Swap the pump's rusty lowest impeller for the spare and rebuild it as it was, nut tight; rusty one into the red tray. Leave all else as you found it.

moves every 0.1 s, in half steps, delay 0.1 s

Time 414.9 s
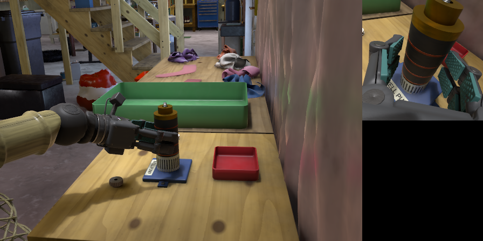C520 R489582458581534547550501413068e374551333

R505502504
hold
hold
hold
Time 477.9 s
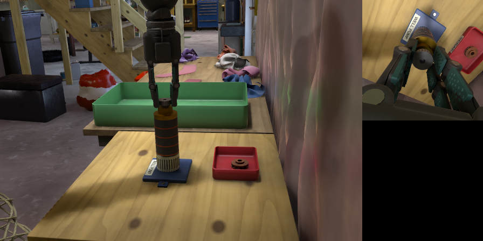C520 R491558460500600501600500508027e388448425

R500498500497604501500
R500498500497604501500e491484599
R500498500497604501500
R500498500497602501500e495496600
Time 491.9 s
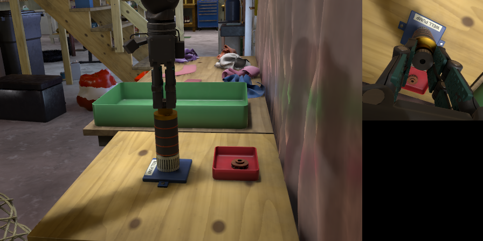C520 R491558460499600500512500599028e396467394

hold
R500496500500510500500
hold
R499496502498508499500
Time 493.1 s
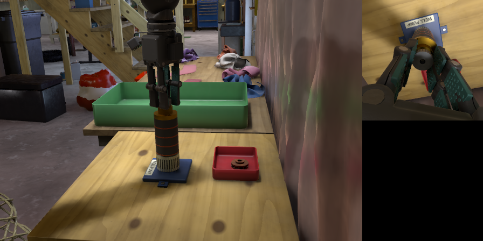C520 R491558460500600500564500577027e393458405

hold
R499500502500502500500
R499498502500502500540
R499482502500500500540
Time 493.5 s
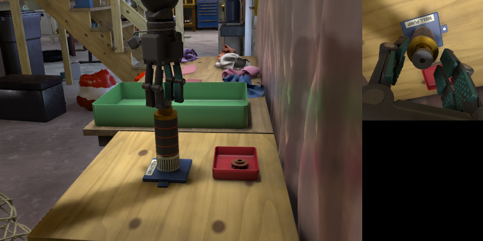C520 R491558460500600500565500576055e393458406

R500460500500500500536e489494494
R500434500e483490494
R500418500e477486500
R499428502
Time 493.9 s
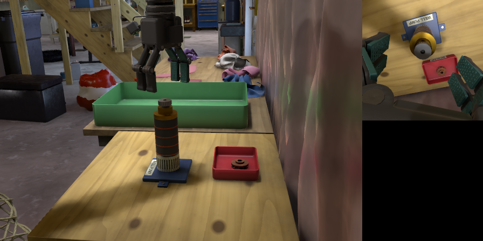C520 R491547460500600500565500576100e390456405

R499450502
R502476501
hold
hold
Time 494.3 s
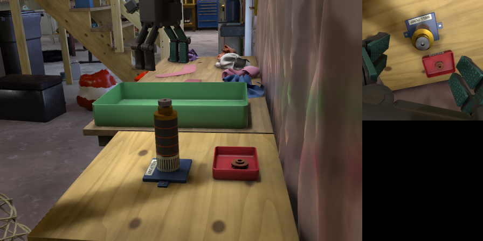C520 R491538460500600500565500576100e387454406

hold
hold
hold
hold
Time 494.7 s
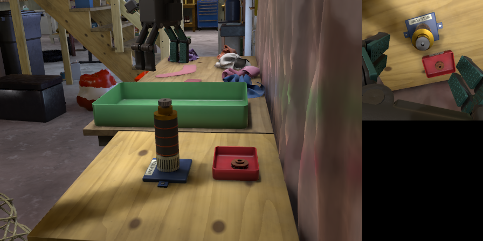C520 R491538460500600500565500576100e387454406

hold
hold
hold
hold
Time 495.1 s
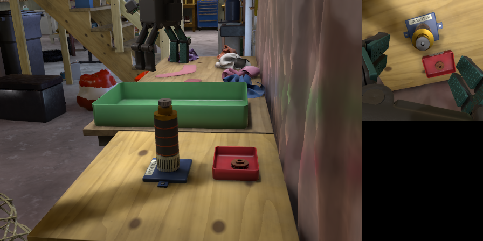C520 R491538460500600500565500576100e387454406

done
